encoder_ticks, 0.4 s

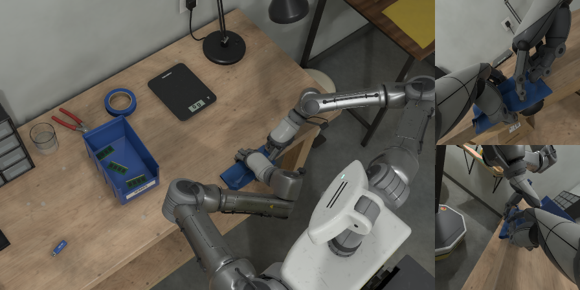R joints 31 82 -50 122 118 -45 -64, 448 -291 1, 0 18 -98, 2 98 18, 0, tips 27 86 102, 31 119 131, 5 43 71, -10 41 64. L joints 76 2 -105 108 17 -103 127, 470 -191 4, 32 -3 -95, -94 8 -32, 67, tips 12 -9 134, 25 -92 135, 6 -93 135, -11 -94 131. Torso joints 752. Base. Camera -20 543 1586, 34 -38 -86, -68 -73 5
2402,2982,1474,3436,3387,1540,1316,0,27,86,102,31,119,131,5,43,71,-10,41,64,2914,2075,853,3279,2247,871,3489,67,12,-9,134,25,-92,135,6,-93,135,-11,-94,131,752,0,0,2048

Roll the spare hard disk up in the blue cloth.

2402,2982,1473,3436,3384,1540,1318,0,27,85,102,31,118,131,6,43,69,-11,41,64,2914,2075,853,3279,2247,872,3489,62,12,-12,134,25,-91,136,6,-90,135,-11,-88,131,752,0,0,2048
